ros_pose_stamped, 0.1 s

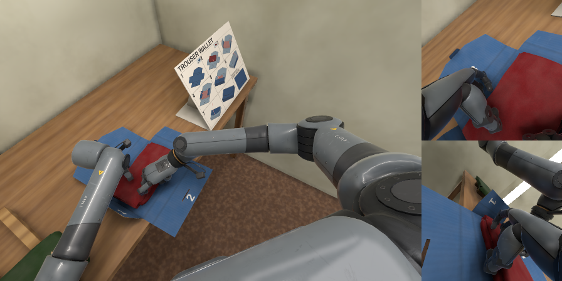R 455 72 20, 8 39 -92, -21 91 36, 29, tips 13 16 108, 27 78 110, 6 44 75, -13 40 66. L 541 145 18, -27 -28 -92, -87 -33 36, 24, tips 17 -15 108, 26 -68 106, 6 -44 75, -13 -41 67. Base. Camera 119 -24 688, 55 -20 -81, -34 -94 0
right_pose: {position: {x: 0.4551, y: 0.0719, z: 0.0199}, orientation: {x: -0.097, y: 0.975, z: 0.193, w: 0.059}}
right_gripper: {position: 0.0288}
right_thumb: {thumb_x: 0.0130, thumb_y: 0.0156, thumb_z: 0.1080}
right_index: {index_x: 0.0268, index_y: 0.0777, index_z: 0.1096}
right_middle: {middle_x: 0.0056, middle_y: 0.0440, middle_z: 0.0751}
right_ring: {ring_x: -0.0131, ring_y: 0.0403, ring_z: 0.0664}
left_pose: {position: {x: 0.5407, y: 0.1453, z: 0.0181}, orientation: {x: 0.813, y: -0.546, z: -0.035, w: 0.199}}
left_gripper: {position: 0.0245}
left_thumb: {thumb_x: 0.0171, thumb_y: -0.0151, thumb_z: 0.1077}
left_index: {index_x: 0.0260, index_y: -0.0683, index_z: 0.1064}
left_middle: {middle_x: 0.0056, middle_y: -0.0438, middle_z: 0.0750}
left_ring: {ring_x: -0.0131, ring_y: -0.0407, ring_z: 0.0671}
base: {forward: 0.0000, left: 0.0000, turn_left: 0.000}

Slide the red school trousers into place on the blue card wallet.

right_pose: {position: {x: 0.4457, y: 0.0649, z: 0.0254}, orientation: {x: -0.099, y: 0.972, z: 0.207, w: 0.055}}
right_gripper: {position: 0.0277}
right_thumb: {thumb_x: 0.0130, thumb_y: 0.0161, thumb_z: 0.1075}
right_index: {index_x: 0.0268, index_y: 0.0776, index_z: 0.1095}
right_middle: {middle_x: 0.0056, middle_y: 0.0443, middle_z: 0.0747}
right_ring: {ring_x: -0.0131, ring_y: 0.0402, ring_z: 0.0659}
left_pose: {position: {x: 0.5501, y: 0.1521, z: 0.0233}, orientation: {x: 0.812, y: -0.548, z: -0.035, w: 0.199}}
left_gripper: {position: 0.0243}
left_thumb: {thumb_x: 0.0175, thumb_y: -0.0149, thumb_z: 0.1076}
left_index: {index_x: 0.0260, index_y: -0.0695, index_z: 0.1070}
left_middle: {middle_x: 0.0056, middle_y: -0.0433, middle_z: 0.0748}
left_ring: {ring_x: -0.0131, ring_y: -0.0407, ring_z: 0.0675}
base: {forward: 0.0001, left: 0.0000, turn_left: 0.000}
